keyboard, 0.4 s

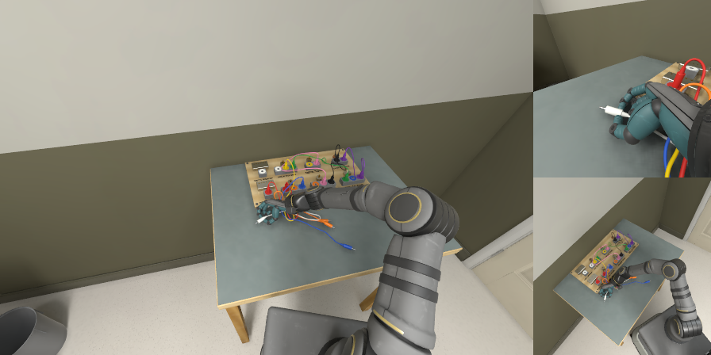R -17 657 434, -55 73 -41, -59 0 80, 2, tips 15 27 90, 19 46 91, 6 37 59. Base. Camera 655, 0 71 70, 100 0 0

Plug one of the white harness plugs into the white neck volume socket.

> r14 x2 thumb 0 -5 3 index -1 4 4 middle 0 1 -1
